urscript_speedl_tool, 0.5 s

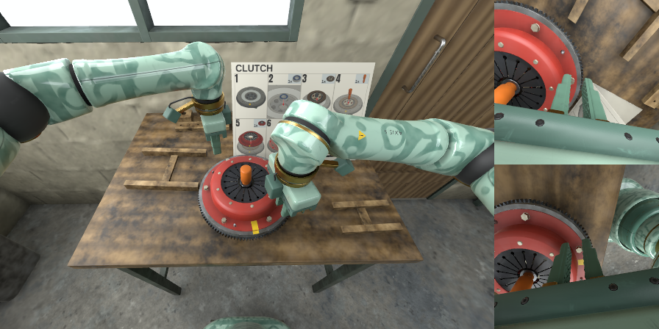R 80 388 207, 0 100 1, 31 1 -95, 17. L -84 379 381, 0 100 -1, -29 1 96, 17. Base. Head 0 50. Camera 515, 0 77 64, 100 0 0

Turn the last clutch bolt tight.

speedl(in_tool([-0.035, 0.046, 0.051, 0.01, 0.01, -0.37]), a=5) # right
rq_move(215) # right
speedl(in_tool([-0.036, 0.046, 0.065, 0.00, 0.00, -0.37]), a=5) # left
rq_move(215) # left
set_base([0.000, 0.000, 0.000])
set_head([0.00, 0.00])
